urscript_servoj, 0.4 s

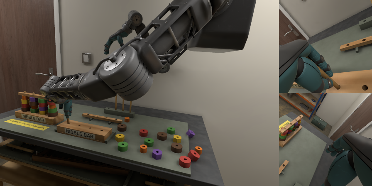R joints 33 24 -28 129 21 -112 39, 485 -147 403, 0 0 -100, 100 0 0, 96, tips 15 -12 123, 21 106 124, 4 106 125, -13 107 122. L joints 32 28 -46 67 87 -41 -60, 598 128 97, 12 -22 -97, -49 84 -25, 2, tips 16 -35 124, 23 -52 126, 7 -52 125, -10 -43 56. Torso joints 730. Base. Camera 94 735 400, 24 -94 -23, -96 -26 7
servoj([0.5742, 0.4237, -0.4886, 2.2435, 0.3613, -1.9463, 0.6882]) # right
rq_move(0) # right
set_thumb([0.015, -0.012, 0.123]) # right
set_index([0.021, 0.106, 0.124]) # right
set_middle([0.004, 0.106, 0.125]) # right
set_ring([-0.013, 0.107, 0.122]) # right
servoj([0.5646, 0.4954, -0.8003, 1.1705, 1.5245, -0.7235, -1.0545]) # left
rq_move(250) # left
set_thumb([0.016, -0.035, 0.124]) # left
set_index([0.023, -0.052, 0.126]) # left
set_middle([0.007, -0.052, 0.125]) # left
set_ring([-0.010, -0.043, 0.056]) # left
set_torso([0.730])
set_base([0.000, 0.000, 0.0000])

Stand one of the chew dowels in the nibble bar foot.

servoj([0.5738, 0.4242, -0.4869, 2.2479, 0.3636, -1.9518, 0.6887]) # right
servoj([0.5388, 0.4612, -0.7968, 1.1068, 1.5422, -0.7049, -1.1278]) # left
rq_move(253) # left
set_thumb([0.016, -0.043, 0.122]) # left
set_index([0.023, -0.049, 0.124]) # left
set_middle([0.006, -0.050, 0.124]) # left
set_torso([0.729])
